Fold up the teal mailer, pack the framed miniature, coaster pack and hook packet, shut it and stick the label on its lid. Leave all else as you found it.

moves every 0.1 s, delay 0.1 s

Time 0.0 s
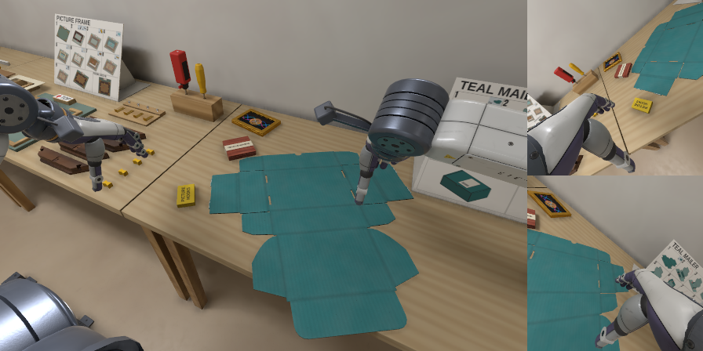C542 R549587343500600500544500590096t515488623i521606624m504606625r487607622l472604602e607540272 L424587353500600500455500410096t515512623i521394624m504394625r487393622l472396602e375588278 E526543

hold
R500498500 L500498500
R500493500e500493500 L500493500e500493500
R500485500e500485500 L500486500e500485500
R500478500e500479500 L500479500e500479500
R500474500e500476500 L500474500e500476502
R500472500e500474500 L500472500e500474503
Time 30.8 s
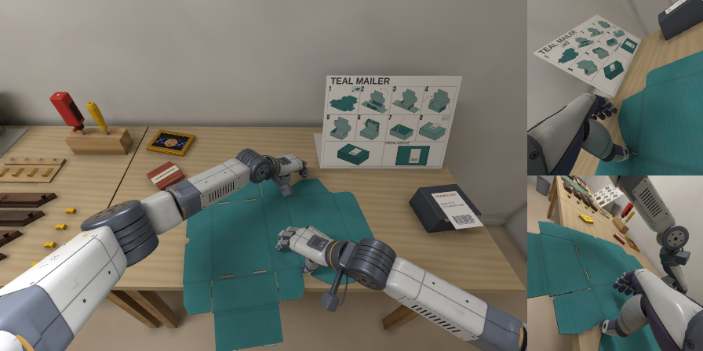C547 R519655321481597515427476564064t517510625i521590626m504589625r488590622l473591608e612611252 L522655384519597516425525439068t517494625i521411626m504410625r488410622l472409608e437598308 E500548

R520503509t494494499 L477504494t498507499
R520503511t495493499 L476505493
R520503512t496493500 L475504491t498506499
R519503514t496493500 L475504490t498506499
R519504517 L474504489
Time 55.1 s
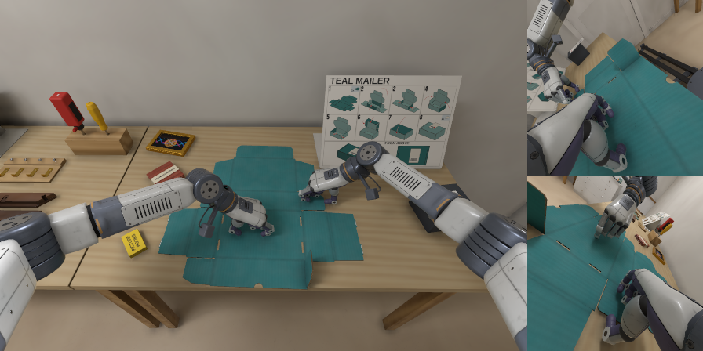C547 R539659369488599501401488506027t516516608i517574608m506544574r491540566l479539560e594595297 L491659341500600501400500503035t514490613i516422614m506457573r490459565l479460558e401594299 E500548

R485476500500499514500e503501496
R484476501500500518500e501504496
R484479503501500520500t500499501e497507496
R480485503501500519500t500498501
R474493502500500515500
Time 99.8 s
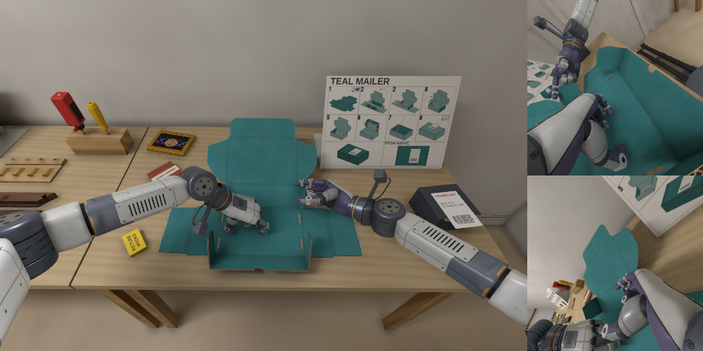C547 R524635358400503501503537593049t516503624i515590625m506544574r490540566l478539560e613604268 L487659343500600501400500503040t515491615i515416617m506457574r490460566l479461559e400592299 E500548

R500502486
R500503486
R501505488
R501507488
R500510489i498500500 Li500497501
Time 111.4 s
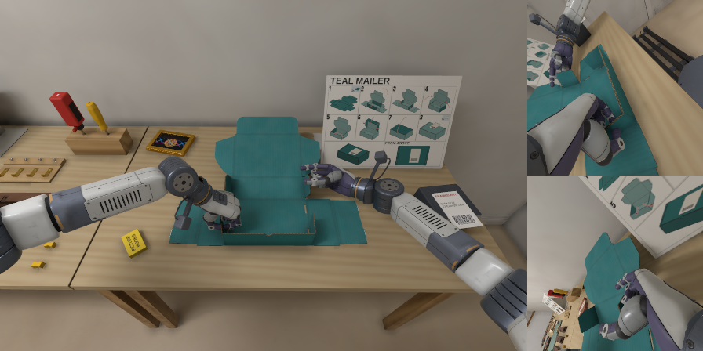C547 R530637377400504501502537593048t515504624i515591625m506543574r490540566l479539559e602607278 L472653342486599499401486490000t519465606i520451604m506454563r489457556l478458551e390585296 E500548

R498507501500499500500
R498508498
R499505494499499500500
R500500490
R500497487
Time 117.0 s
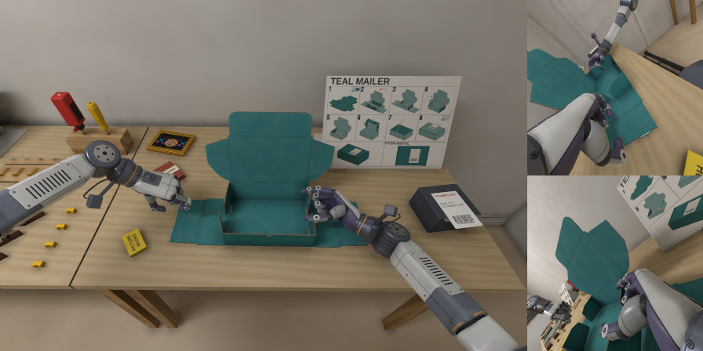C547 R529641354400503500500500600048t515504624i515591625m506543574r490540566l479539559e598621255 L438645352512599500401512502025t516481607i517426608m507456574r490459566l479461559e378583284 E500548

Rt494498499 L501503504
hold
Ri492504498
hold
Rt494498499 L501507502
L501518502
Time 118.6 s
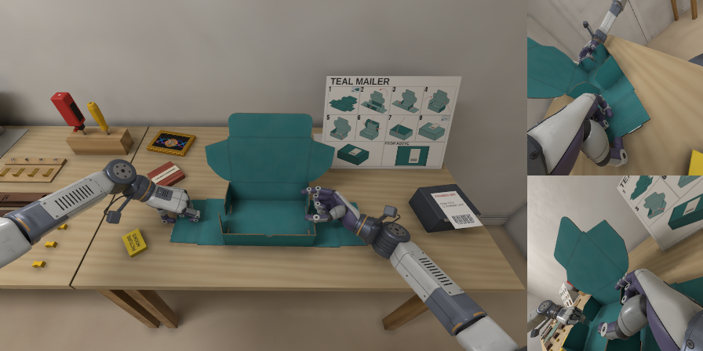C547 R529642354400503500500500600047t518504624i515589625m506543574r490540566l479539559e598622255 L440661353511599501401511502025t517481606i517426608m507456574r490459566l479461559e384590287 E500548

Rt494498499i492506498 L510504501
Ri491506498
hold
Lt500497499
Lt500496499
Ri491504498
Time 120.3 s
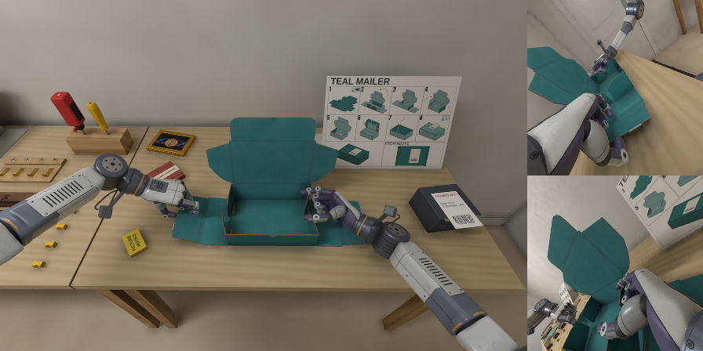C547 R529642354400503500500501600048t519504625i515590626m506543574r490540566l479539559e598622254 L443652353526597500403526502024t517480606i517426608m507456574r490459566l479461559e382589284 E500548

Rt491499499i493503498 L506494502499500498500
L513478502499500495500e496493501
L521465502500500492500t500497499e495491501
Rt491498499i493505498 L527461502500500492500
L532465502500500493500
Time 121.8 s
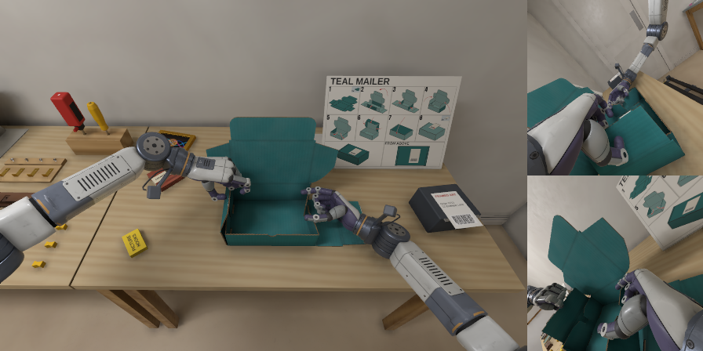C547 R529642354400503500500501600048t518503625i515590625m506543574r490540566l479539559e598621255 L482629352540591499409540502024t517480606i517426608m506456574r490459566l479461559e390589293 E500548

L517518502m500501500
L514519502t500501500
Rt490498498 L509517502
L502509502e501501500
L490495503t500502501e491493498
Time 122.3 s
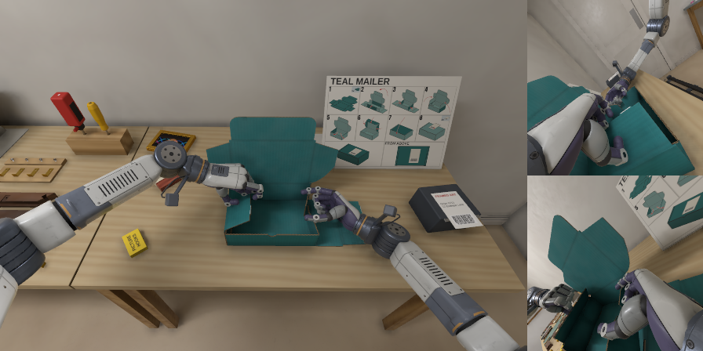C547 R529642354400503500500501600048t518504624i515590625m506543574r490540566l479539559e598621255 L489636352540591499409540502023t517480606i517426608m506456574r490459566l479461559e395593295 E500548

Rt489497499 L477484503e483487494
L463483503500499501500
L453485503499500502500t499500500
L447490503499500503500
L444492503499500503500
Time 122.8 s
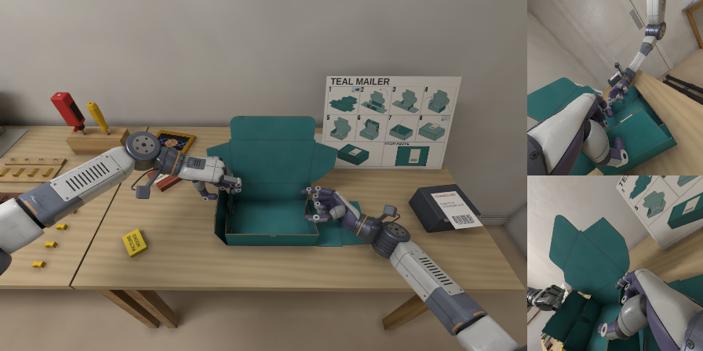C547 R529642354400503500500501600048t517504624i515591625m506543574r490540566l479539559e598621255 L472628352539592500408539502025t516481607i517426608m506456574r490459566l479461559e387587291 E500548

Ri493504498 L444494503500500504500e478484485
L445496503500500505500e481483488
Ri493503499 L447500503500500506500
L452504502499500506500
L459506502499500506500
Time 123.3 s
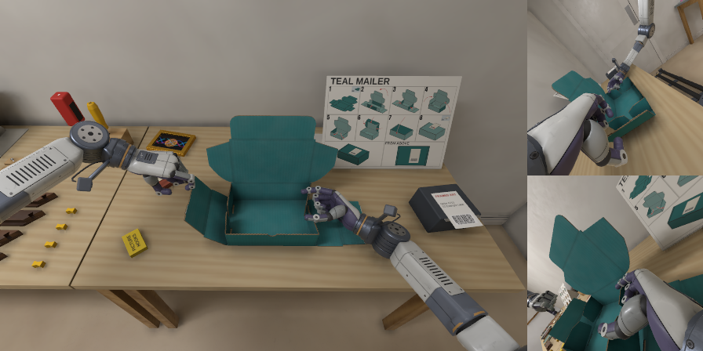C547 R529642354400503500500501600048t517504624i515591625m506543574r490540566l479539559e598621254 L444626353532595500405532502025t516481606i517426608m506456574r490459566l479461559e376580284 E500548

L467506501499500505500
L470506501500500505500
Ri493503498 L476506500
L487504501500500502500
Ri493503498
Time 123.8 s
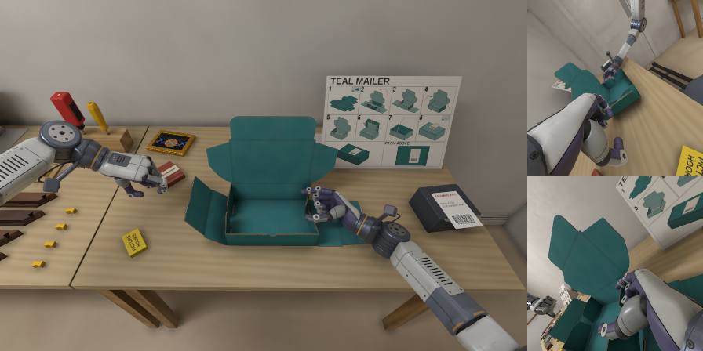C547 R529642354400503500500501600048t517504624i515590626m506543574r490540566l479539559e598621254 L428628352525597500403525502025t516481606i517426608m506456574r490459566l479461559e373577280 E500548

hold
hold
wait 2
Lt501501503i499497505m500500503r500501501
Lt501508512i500488514m499499518r500504510l500500502
Lt503519516i501477516m498481540r498490538l501501523
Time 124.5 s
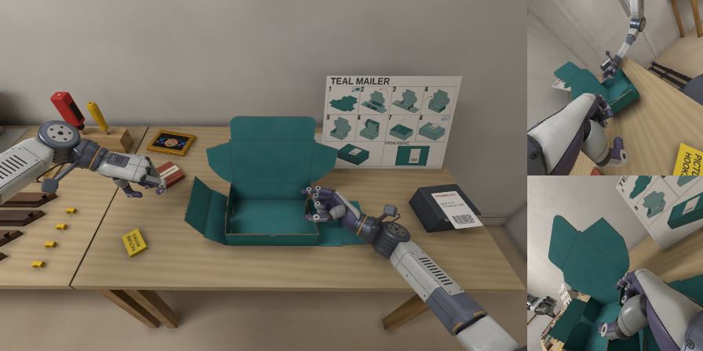C547 R529642354400503500500501600048t517504624i515590625m506543574r490540566l479539559e598621254 L428628352524597500403524502025t516481607i516425609m506457575r490460566l479461559e373577279 E500548

Lt499526512i504476509m498450544r496463552l497481545
Ri493504498 Lt500522504i505486503m499441529r497436541l492445541
Lt498511501r499449517l491436517
Lt498504500i502497500m500481501r501474502l496460499
Lt498502500r501488498l500484494
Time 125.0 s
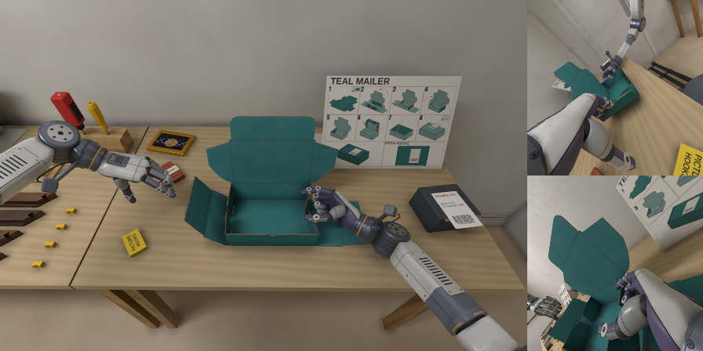C547 R529642354400503500500501600048t517504624i515590625m506543574r490540566l479539559e598621254 L428628352524597500403524502096t517511623i521396625m504399626r487405624l472413609e373577279 E500548

Lm500498500l501494497
Ri493505498 L501503502t500493501i500504500m500505499r500500498l501502501
Rt489497498 L505514501499500501500t500484501i500512500m500512499r500510499l501509504
L511527499t500485501i500510500m500511500r500511500l500509504e504507502
L518530499t500488500i500508499m500512500r500512500l500511504
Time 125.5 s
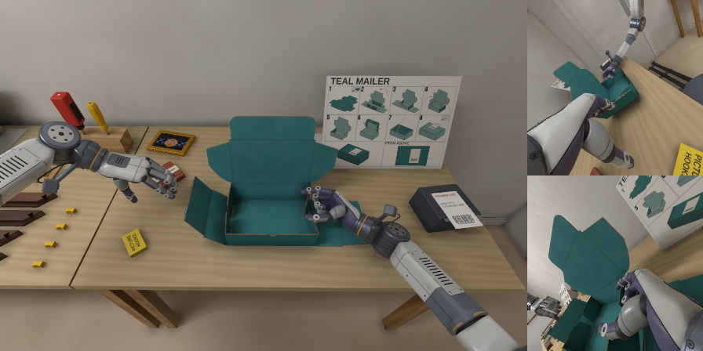C547 R529642354400503500500501600048t517504624i515590625m506543574r490540566l479539559e598621255 L428630352524597500403524502088t515504624i521402627m504400625r488400622l473402606e373578279 E500548

L523521500500499500500t500487500i500509499m500512500r500512500l499513501
Rt489497499i492504499 L531508500t500493500i500511500m500512500r500511500
Rt489498499 L537496501500500499500t500495500i500511500m500511500r500511500
Rt490498499 L539491502500500498500t500497500i500505500m500505500r500505500
Rt490499499 L538491502500500496500t500497500i500504500m500504500r500504500e507502509
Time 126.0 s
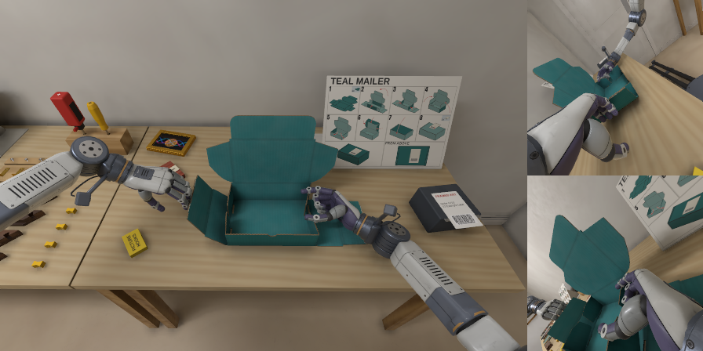C547 R529642354400503500500501600049t517504624i515592626m506543574r490540566l479539559e598621255 L443636351524597500403524501052t515487624i521421625m504420625r488420622l472421609e377582283 E500548

L537494502500500496500t500501500i500501500m500501500
Ri493502498 L535497502500500496500t500494500i500505500m500503500
L535501502499500495500t501485498i500509499m500505499
L532503502499500495500t501480497i500510499m500505499
L530506502500500495500t500504500i500496500m500497500
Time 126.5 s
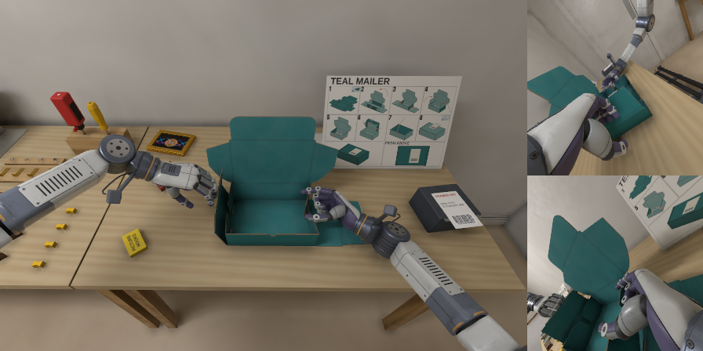C547 R529642354400503500500501600047t517505624i515590626m506543574r490540566l479539559e598621254 L461634350532595500405532501033t516476624i521429625m504426625r488422622l472420609e382586287 E500548

L529509502500500495500
R502513500i493504498 L527513502500500494500m500494501
Rt490497499 L524516502500500494500m500496501e513514504
R502512500 L521517502500500496500e512511504
L518518502i500496501
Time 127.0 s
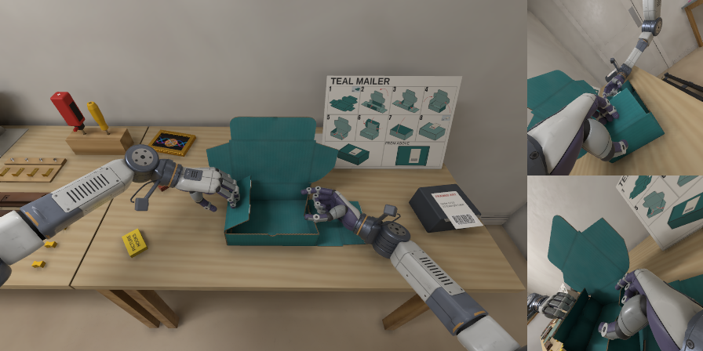C547 R529642354400504500500501600047t517505624i515590625m506543574r490540566l479539559e598621254 L473637350540592500408540501044t515483624i521426625m504423625r488422622l472420609e387591289 E500548

Rt491497499 L515516501500500506500i500496501m499498501
L511513501500500513500i500499500
Rt492497499i494505498 L507510502500500517500i500501500
L504510502500500518500m500501500
Rt492496499 L503511503500500517500t500499500
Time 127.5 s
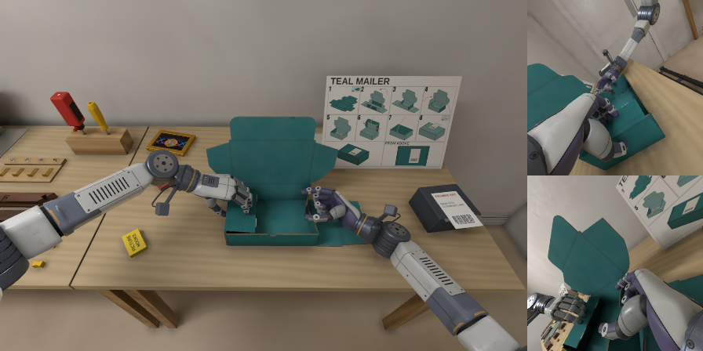C547 R529642354400503500500501600047t516504624i514590625m506543574r490540566l479539559e598621254 L479644350528596500404528501048t515484624i521422626m503421626r488422622l472420609e391591293 E500548

L502512503500500515500
L502514502499500513500m501501500
Rt493496498i495505498 L502515501499500512500m501502500e509492512
Ri495506498 L502515501500500510500
Rt493496499 L501513503500500508500
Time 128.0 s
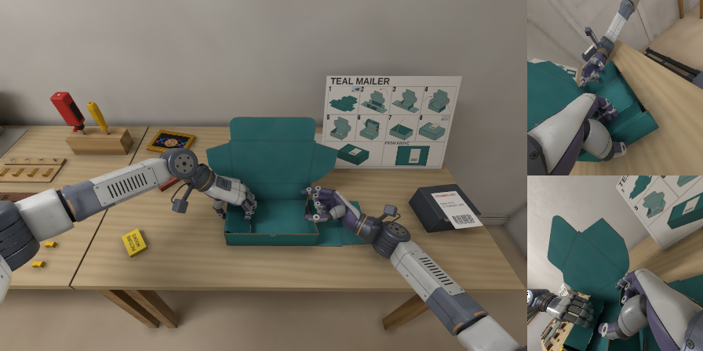C547 R529642354400503500500501600047t516504624i515589625m506543574r490540566l479539559e598621254 L479649350504600500400504501046t515484624i521422626m504422626r488422622l472420609e396586300 E500548

Rt493496500 L501512502500500506500i500501499
Ri494506499 L501510502500500505500
Rt494497499 L500508502500500505500m499501500
Rt494498499 L501505502
L501503502500500502500
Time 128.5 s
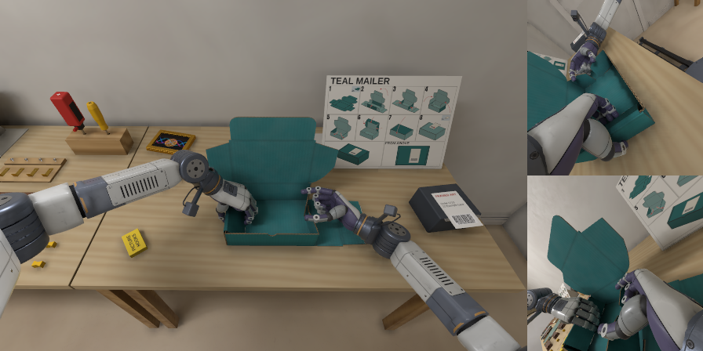C547 R529642354400503500500501600049t517503624i515591625m506543574r490540566l479539559e598621254 L479654350493600501400493501046t515484624i521423625m504423625r488422622l472420609e399585303 E500548

Li500500501
Rt494498499
hold
Ri495503498
L499501502t500495500r500505500l500506500
L498501502
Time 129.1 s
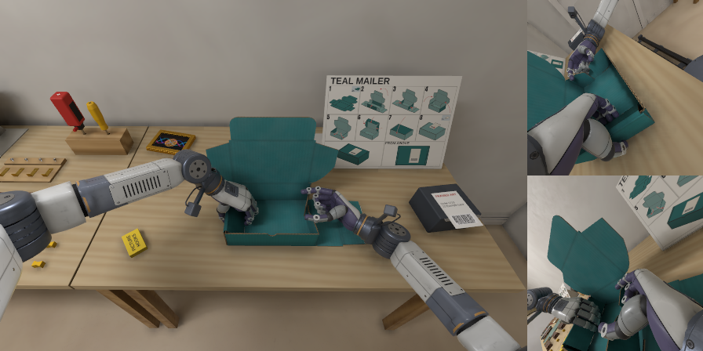C547 R529642354400503500500501600047t517504624i515590625m506543574r490540566l479539559e598621254 L479654350491600501400491501046t515483624i521422626m504423625r488422622l472421609e399585303 E500548

Rt494497499 L498501501499500501500r500505500l501506500
L498501501t500491499i500507499m501504499r500502500l501501500
Rt494498499 L498500501t501479495i500514497m501508498r500504499
Rt495498500 L497500501t503469490i499519496m501511497r500506499
Ri494505499 L498499501m500507498
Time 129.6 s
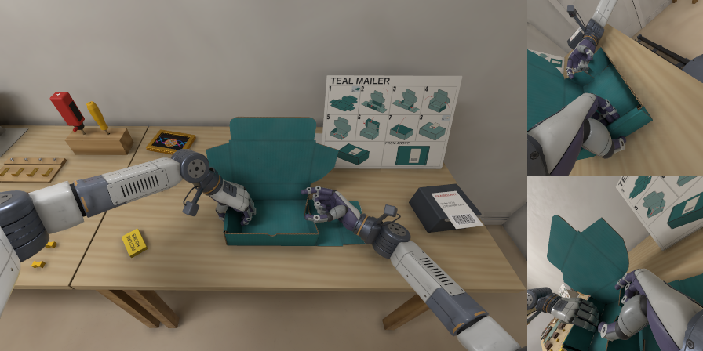C547 R529642354400504500500501600047t518505624i515590625m506543574r490540566l479539559e598621254 L478654350490600500400490501029t515474623i521430624m504428624r488429621l473426609e399584303 E500548

Rt496498500 L500499502500500499500t502474491i500514497m500508499r500504499l500505500
L500499502500500497500i500517496m500508499r500503499l500506500
Rt495499499 L498499502500500495500t502475490i500518495m500509498l500506500
Ri494502498 L497499502500500493500t503473489i499518495m500509498r500502500l500505500
Ri493502498 L498499501500500492500i499517495m500508498r500502500l500504500
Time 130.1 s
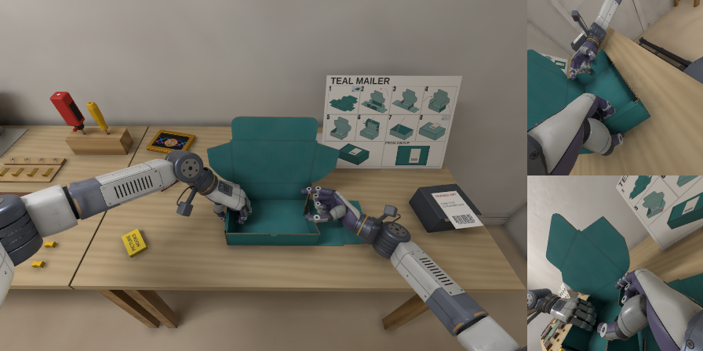C547 R529642354400504500500501600049t519504624i515592626m506543574r490540566l479539559e598621254 L476653350495600500400495501015t516466622i521435624m504435624r488434620l473433609e397585301 E500548

Ri493502498 L499499501500500491500t502476490i499516495m500508498l500504500
Rt494500500i493502499 L500499501500500490500i499515495m500507498r500502500l500503500
L500499502500500490500m500506498l500503500
Rt494501500i493501499 L500500503500500490500t502479491i500513495r500502500l500503500
L500500503499500491500i500514495m500506498
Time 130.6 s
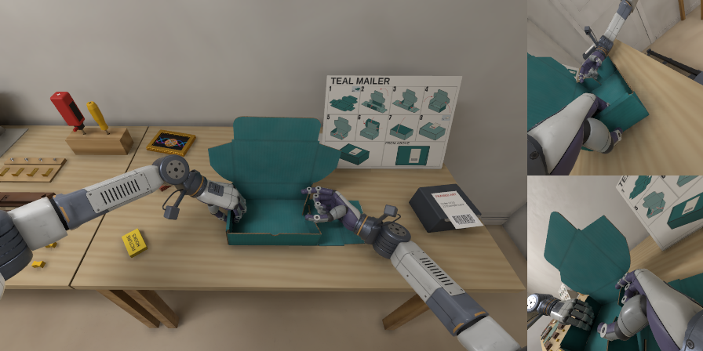C547 R529642354400504500500501600049t518504624i515591625m506543574r490540566l479539559e598621254 L475653350511599500401511501004t516460621i520441624m504440623r488437620l472438609e393588296 E500548

L499500503500500491500i500515494m500507497r500502500
Rt494501500i494501499 L499500502500500491500
L499500502500500491500m501508497l501503499
L499500502500500491500e498506493
L498500502500499490500
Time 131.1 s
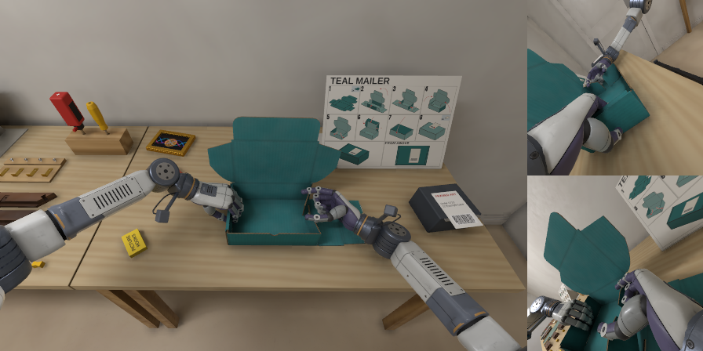C547 R529642354400503500500501600048t518504624i515590626m506543574r490540566l479539559e598621254 L475653350525597500403525502003t516460621i521441624m504441624r488438620l473437609e392593292 E500548

L498499502500498491500r500502500l500502500
Ri493501498
Rt493501500
Li499513495r500502500
hold
Rt493501500i493503499
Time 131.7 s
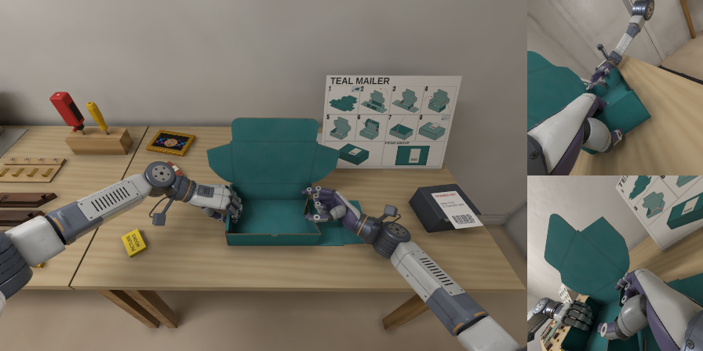C547 R529642354400503500500501600047t518504624i515589625m506543574r490540566l479539559e598621254 L475653350531595500405531502004t516461622i521442624m505442624r487440621l472436609e391594290 E500548

Lm500506496r500503499l501504499
Ri494503499 L498499503
Rt493501500 L499500503499499503500
Ri494503499 L501501502499499510500
L502501502500499514500
L503503501500499515500t501478491i499515494m500509496r501503499l500502500
Rt493500499i494502498 L503505501500499515500
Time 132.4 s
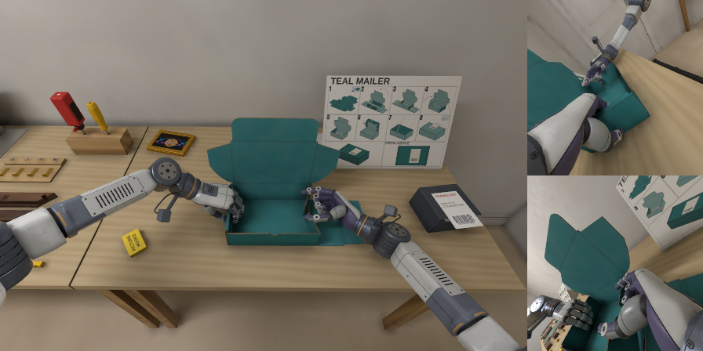C547 R529642354400503500500501600048t518504625i515591626m506543574r490540566l479539559e598621254 L475653350519598500402519502004t516460622i521442624m504441623r487441621l473439609e392591294 E500548

L503505501500499516500e507484516
L503507501500499516500t502476489
L503508502499500515500
Rt493498500i494503499 L501506502499500510500
L500502502
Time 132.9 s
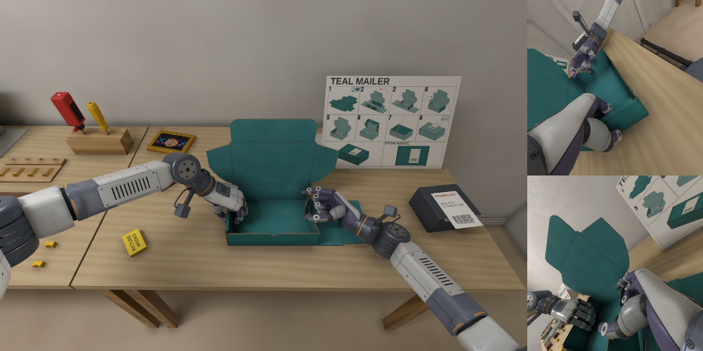C547 R529642354400503500500501600046t517505624i515590625m506543574r490540566l479539559e598621254 L475654350494600501400494501003t515462623i521443624m504443623r488442620l473440609e396584302 E500548

Lt502474488i499513495
hold
Rt493499499
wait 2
Rt493498499 L499502502t501485494i499507497m500505498r500501500
L499501502t500499500i500501500m500501500r500501500
Lt500502500i500498500m500498500r500498500l500498500
